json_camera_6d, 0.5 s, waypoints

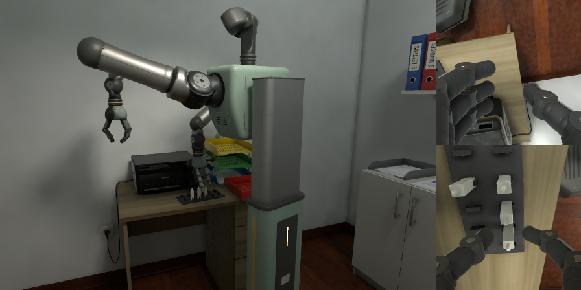R -103 198 1481, 0 98 20, 44 17 -88, 28, tips 0 -24 145, 23 102 129, 0 22 147, -23 102 129. L -444 -27 1226, 1 98 18, -100 3 -9, 29, tips 0 24 145, 23 -22 146, 0 -22 147, -23 -23 146. Base. Camera 582, -1 -98 -19
{"right": {"position": [-0.103, 0.198, 1.481], "rotation": [0.896, -0.091, 0.435, 0.445, 0.173, -0.879], "gripper": 0.028, "thumb": [0.000, -0.024, 0.145], "index": [0.023, 0.102, 0.129], "middle": [0.000, 0.022, 0.147], "ring": [-0.023, 0.102, 0.129]}, "left": {"position": [-0.444, -0.027, 1.226], "rotation": [0.096, 0.182, -0.979, -0.995, 0.026, -0.093], "gripper": 0.029, "thumb": [0.000, 0.024, 0.145], "index": [0.023, -0.022, 0.146], "middle": [0.000, -0.022, 0.147], "ring": [-0.023, -0.023, 0.146]}, "base": [0.000, 0.000, 0.000]}

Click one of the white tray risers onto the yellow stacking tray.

{"right": {"position": [-0.101, 0.236, 1.493], "rotation": [0.899, -0.084, 0.431, 0.439, 0.178, -0.881], "gripper": 0.027, "thumb": [0.000, -0.024, 0.145], "index": [0.023, 0.102, 0.130], "middle": [0.000, 0.022, 0.147], "ring": [-0.023, 0.102, 0.129]}, "left": {"position": [-0.444, -0.028, 1.226], "rotation": [0.096, 0.181, -0.979, -0.995, 0.027, -0.093], "gripper": 0.029, "thumb": [0.000, 0.024, 0.145], "index": [0.023, -0.022, 0.146], "middle": [0.000, -0.022, 0.147], "ring": [-0.023, -0.022, 0.146]}, "base": [0.000, 0.000, 0.000]}
